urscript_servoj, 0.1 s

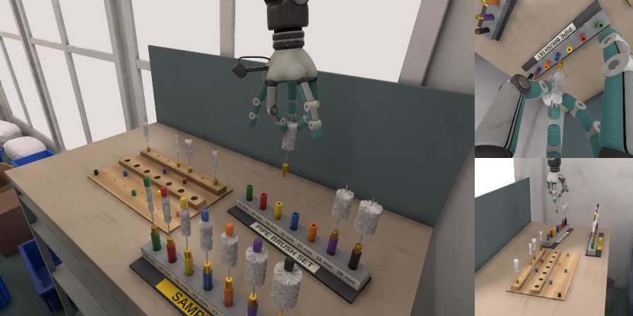R joints 2 40 75 -12 64 0, 704 -70 302, 1 -18 -98, 100 4 0, 19, tips 0 -18 145, 90 -29 145, 10 14 146, -10 15 146, -89 -29 145. Torso joints 841. Base. Camera 288 -454 517, 52 71 -47, 81 -58 2
servoj([0.0401, 0.7062, 1.3124, -0.2029, 1.1144, 0.0060])
rq_move(224)
set_thumb([0.000, -0.018, 0.145])
set_index([0.090, -0.029, 0.145])
set_middle([0.010, 0.014, 0.146])
set_ring([-0.010, 0.015, 0.146])
set_little([-0.089, -0.029, 0.145])
set_torso([0.841])
set_base([0.000, 0.000, 0.0000])

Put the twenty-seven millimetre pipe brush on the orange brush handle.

servoj([0.1137, 0.7680, 1.2603, -0.2009, 1.0853, -0.0641])
rq_move(248)
set_thumb([0.000, 0.005, 0.131])
set_index([0.089, -0.029, 0.145])
set_middle([-0.003, -0.005, 0.132])
set_ring([0.002, -0.003, 0.133])
set_little([-0.090, -0.029, 0.145])
set_base([0.000, 0.000, -0.0001])
